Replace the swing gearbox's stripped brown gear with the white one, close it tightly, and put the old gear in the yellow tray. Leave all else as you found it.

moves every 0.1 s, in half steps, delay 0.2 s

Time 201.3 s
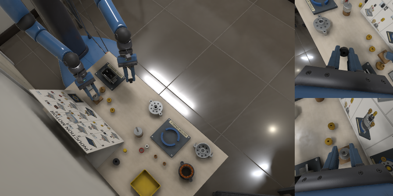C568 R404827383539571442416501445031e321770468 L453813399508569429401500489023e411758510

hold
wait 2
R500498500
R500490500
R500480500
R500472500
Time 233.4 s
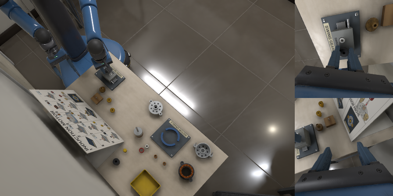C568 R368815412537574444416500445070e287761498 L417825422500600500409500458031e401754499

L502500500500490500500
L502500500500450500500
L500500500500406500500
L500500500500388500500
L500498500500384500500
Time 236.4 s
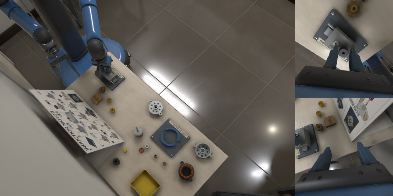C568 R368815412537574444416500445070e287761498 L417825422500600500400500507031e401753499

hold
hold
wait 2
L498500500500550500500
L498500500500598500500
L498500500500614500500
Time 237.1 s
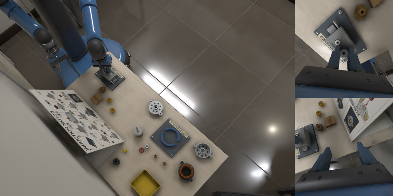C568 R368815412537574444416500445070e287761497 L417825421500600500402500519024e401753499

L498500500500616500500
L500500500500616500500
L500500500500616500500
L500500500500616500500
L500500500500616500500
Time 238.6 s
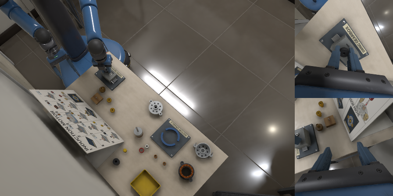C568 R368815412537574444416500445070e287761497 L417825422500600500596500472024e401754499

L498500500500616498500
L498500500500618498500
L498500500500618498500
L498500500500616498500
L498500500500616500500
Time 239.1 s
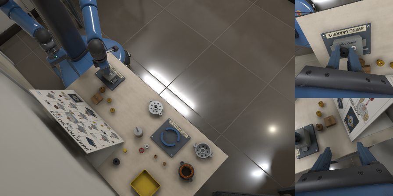C568 R368815412537574444416500445070e287761497 L417825422500600500517500401024e401754499

L498500500500616500500
L498500500500616500500
L498500500500608500510
L498500500500568500507
hold
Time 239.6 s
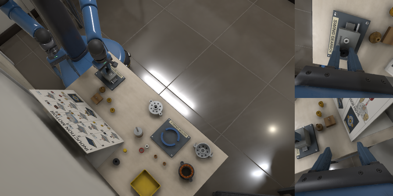C568 R368815412537574444416500445070e287761498 L417825421500600500420500441024e401753499

hold
L500498500500492500500
L500498500500454500500
L500500500500414500500
L500500500500398500500
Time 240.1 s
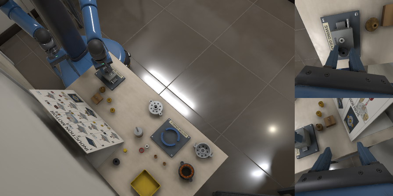C568 R368815412537574444416500445070e287761498 L417825422500600500413500451031e401753499

L500500500500394500500
L500500500500394500500
L500500500500394500500
L500498500500394500500
L500498500500394500500
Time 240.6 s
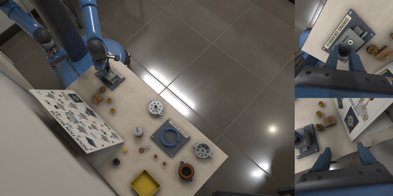C568 R368815412537574444416500445070e287761498 L417826421500600500492500400031e401754499

L500500502500394500500
L500500502500394500500
L500500500500394502500
L500500500500394502500
L500498500500394500500
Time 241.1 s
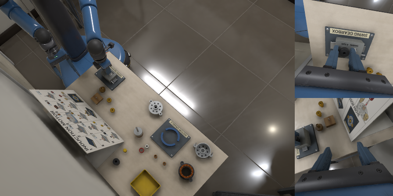C568 R368815412537574444416500445070e287761498 L417825422500600500581500441031e401753499

L500498500500394500500
L500500500500394500500
L500500500500394500500
L500500500500394500500
L500500500498394500500
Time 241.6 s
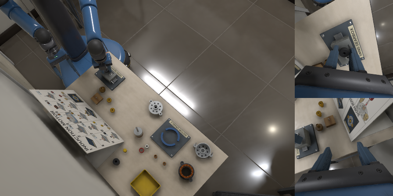C568 R368815412537574444416500445070e287761498 L417825422500600500588500548031e401753499

L500498500498394500500
L500498500500402500469
L500500500500440500500
hold
hold
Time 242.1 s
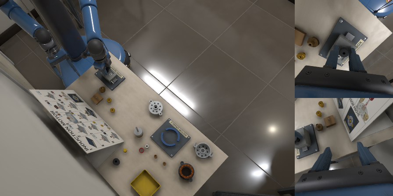C568 R368815412537574444416500445070e287761498 L417825421500600500520500598031e401754499

L500500500500500500500
hold
hold
hold
L500500500500538500500
L500500500500574500500
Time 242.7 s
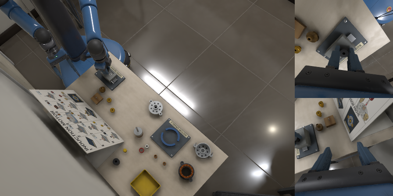C568 R368815412537574444416500445070e287761498 L417825422500600500519500598024e401754499

L500500500500586500500
L500500500500586500500
L500500500500586500500
L500500500500588500500
L500498498500588500500
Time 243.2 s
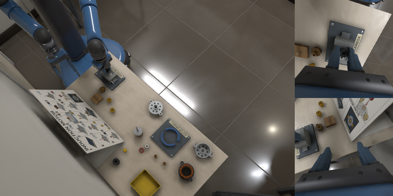C568 R368815412537574444416500445070e287761498 L417825422500600500578500563024e401754499

L500498498500586500500
L500498498500586498500
L500498498500588498500
L500498498500588498500
L498498499500586498500
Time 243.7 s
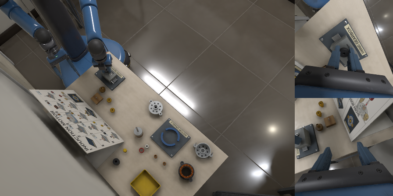C568 R368815412537574444416500445070e287761498 L417825422500600500599500484024e401754499

L498498499500586498500
L498498499500588498500
L498498499500588498500
L498498500500584500500
L500498502500564500500
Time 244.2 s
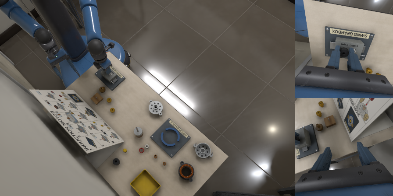C568 R368815412537574444416500445070e287761498 L417825421500600500555500417024e401753499

L500500500500490500500
hold
hold
hold
hold
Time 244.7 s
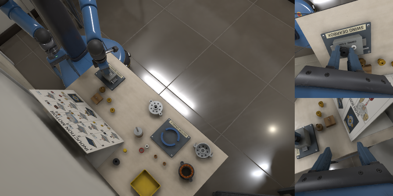C568 R368815412537574444416500445070e287761498 L417825421500600500537500407023e401753499

L500500500500524500500
L500500500500552500500
L500500500500564500500
L500500500500566500500
L500500500500566500500
L500500500500562500500
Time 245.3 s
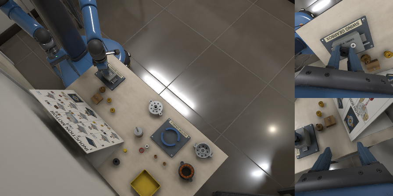C568 R368815412537574444416500445070e287761498 L417825422500600500496500400024e401753499

L500498500500540498500
hold
hold
L500498498500502500516
hold
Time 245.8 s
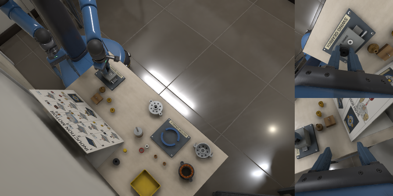C568 R368815412537574444416500445070e287761498 L417825422501600500467500406024e401754499

hold
hold
hold
L500500502
R504500499500500500460 L500498502
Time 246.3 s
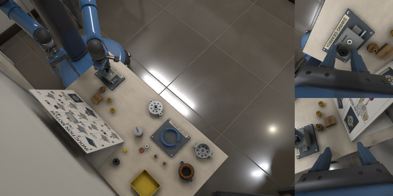C568 R368815412537574444416500445070e287761498 L417825421501600500467500406040e401753498

R530500488498498499500 L500486502
R558502477498494499500 L502468501498500500530
R583502469498490499500 L509452510496498499500
R598502463497490497500 L516446525493494496500
R604502462495490495500 L530460548484488492500
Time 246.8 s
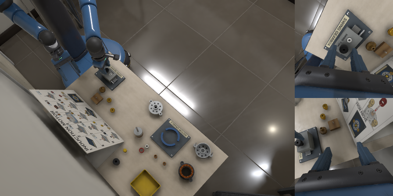C568 R383816406541572444419500441047e294765489 L418817423502600497468498405040e401755501

R604504462495488495500 L544482571477482489500
R600508465495488497500 L549492583474478488500
R591514467495490497500 L549494583474478486500
R560532477 L551494580474480486500
R528544489500496498500 L550494578474480486500
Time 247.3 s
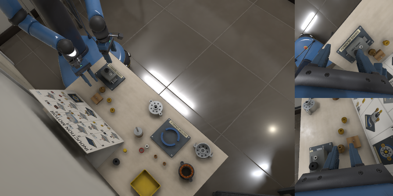C568 R408819397548569445425500434030e314770473 L429812441513597479482481403070e397767528

R510530498 L551494580474480486500
L551492580474480486500
L549492581474478486500
L549492583474478486500
L551492582474480486500
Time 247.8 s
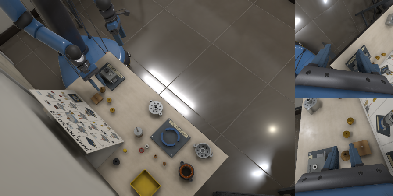C568 R412825396549568446426500433030e317770471 L443810463531586459497458409070e387770556

L550492576476482485500
L540492562481484488500
L528494547485488491500
L516496525492492494500
hold
